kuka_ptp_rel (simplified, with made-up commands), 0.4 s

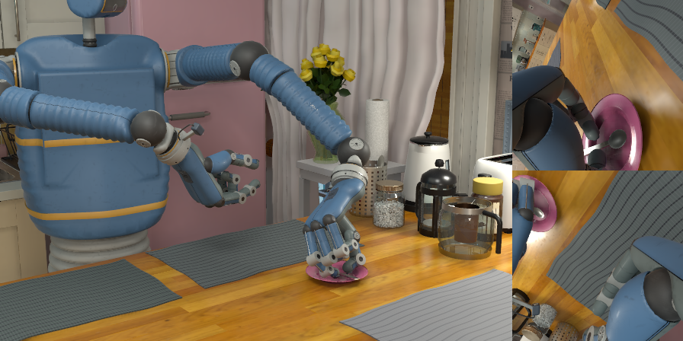R joints 88 7 83 61 140 56 -75, 691 277 212, -33 94 -2, 6 0 -100, 10, tips 26 49 198, 29 100 200, 11 70 120, -18 65 106. L joints 102 7 -23 50 -94 51 35, 950 405 17, 46 13 -88, -34 94 -4, 6, tips 30 -52 176, 32 -98 178, 11 -70 119, -18 -64 107. Torso joints 375. Camera 2398 -384 627, -91 36 -22, 37 93 -1

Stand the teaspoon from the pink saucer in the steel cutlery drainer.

R: PTP_REL {A1 -0.01, A2 -0.05, A3 0.01, A4 -0.09, A5 0.01, A6 0.04, A7 -0.03}
R: GRIP(9.8)
L: PTP_REL {A1 -0.03, A2 -0.02, A3 0.03, A4 0.08, A5 0.08, A6 -0.05, A7 -0.10}
